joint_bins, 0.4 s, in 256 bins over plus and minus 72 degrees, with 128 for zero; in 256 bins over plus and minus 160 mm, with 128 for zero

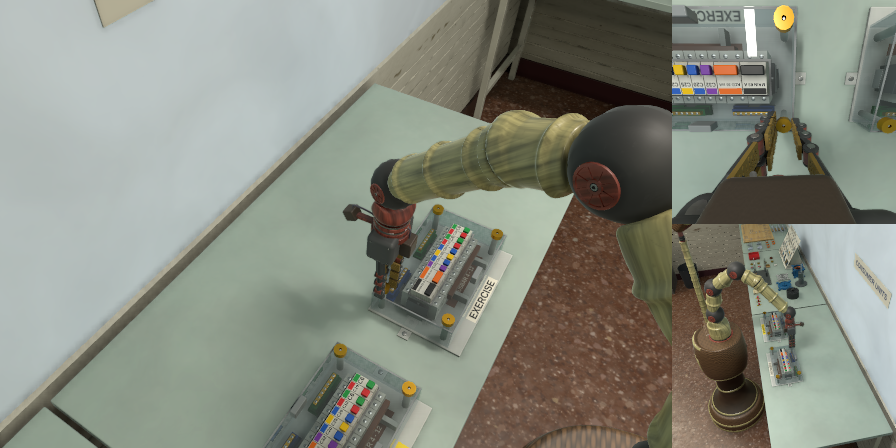R joints 36 10 33 93 0 43 154, 471 -321 85, 1 -1 -100, 17 99 -1, 23. Torso joints 244. Base. Camera 349 320 975, 22 -63 -74, -94 -33 0

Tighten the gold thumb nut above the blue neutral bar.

128 128 128 128 128 128 141 65 128 128 128 128
